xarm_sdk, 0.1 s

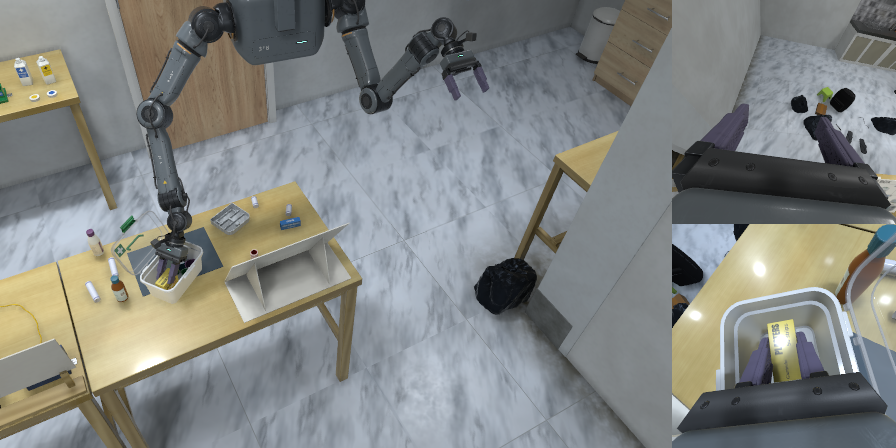R 485 -574 875, 46 -45 -77, -70 -71 0, 35. L 573 442 1481, 86 8 -50, 9 -100 0, 94. Base. Camera 1767 -484 2465, -62 26 -74, 35 93 3
right.set_servo_cartesian([485.2, -573.7, 874.8, -179.8, -39.9, -44.5])
right.set_gripper_position(315)
left.set_servo_cartesian([572.7, 442.3, 1481.1, 180.0, -60.2, 5.1])
left.set_gripper_position(850)
base.move(0.0, 0.0, 0.0)

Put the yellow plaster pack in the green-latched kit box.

right.set_servo_cartesian([485.2, -573.7, 873.8, -179.8, -39.9, -44.6])
right.set_gripper_position(280)
left.set_servo_cartesian([572.7, 442.3, 1481.2, 179.9, -60.2, 5.1])
base.move(0.1, 0.1, 0.0)
